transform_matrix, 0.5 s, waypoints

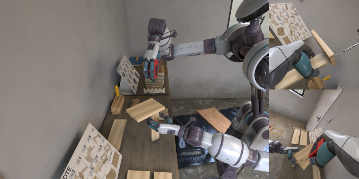R 566 118 1305, -1 -1 -100, 41 91 -1, 35, tips 20 29 153, 30 84 154, 5 85 154. L 569 140 1034, 56 -82 9, -82 -56 -5, 48, tips 22 -23 153, 30 -92 154, 6 -92 154. Base. Camera 531 980 1704, 15 -86 -49, -99 -12 -9
right matrix: -0.911 0.412 -0.010 0.566 0.412 0.911 -0.008 0.118 0.005 -0.012 -1.000 1.305; gripper: 0.035; thumb: 0.020 0.029 0.153; index: 0.030 0.084 0.154; middle: 0.005 0.085 0.154
left matrix: -0.092 -0.825 0.558 0.569 0.045 -0.563 -0.825 0.140 0.995 -0.051 0.089 1.034; gripper: 0.048; thumb: 0.022 -0.023 0.153; index: 0.030 -0.092 0.154; middle: 0.006 -0.092 0.154
base: 0.000 0.000 0.000

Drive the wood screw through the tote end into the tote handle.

right matrix: -0.911 0.412 -0.010 0.567 0.412 0.911 -0.009 0.118 0.005 -0.012 -1.000 1.306; gripper: 0.021; thumb: 0.022 0.067 0.140; index: 0.030 0.056 0.144; middle: 0.006 0.070 0.148
left matrix: -0.094 -0.824 0.558 0.569 0.038 -0.563 -0.825 0.140 0.995 -0.056 0.084 1.030; gripper: 0.033; thumb: 0.020 -0.064 0.141; index: 0.029 -0.064 0.146; middle: 0.007 -0.078 0.151
